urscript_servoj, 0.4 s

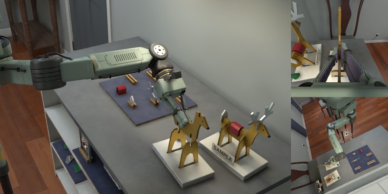R joints 92 110 -99 82 -128 92 98, 520 -654 997, -29 -81 -51, -94 33 1, 6. Torso joints 614. Base. Camera -220 -1204 1677, 60 59 -55, 70 -71 1
servoj([1.6113, 1.9115, -1.7303, 1.4309, -2.2350, 1.6142, 1.7060])
rq_move(243)
set_torso([0.614])
set_base([0.000, 0.000, 0.0000])

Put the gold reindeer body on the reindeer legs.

servoj([1.6045, 1.8839, -1.7726, 1.4619, -2.2865, 1.6171, 1.7634])
rq_move(255)
